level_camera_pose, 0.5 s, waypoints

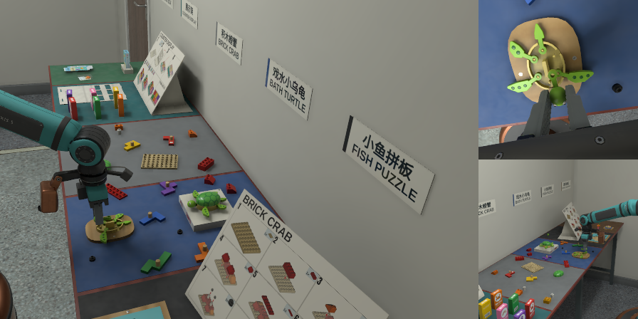R -329 765 969, 0 100 1, 43 0 -90, 21. Camera 826, 4 50 87, 100 -8 0
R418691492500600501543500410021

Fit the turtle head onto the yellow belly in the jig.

R411697493500600501539500408011
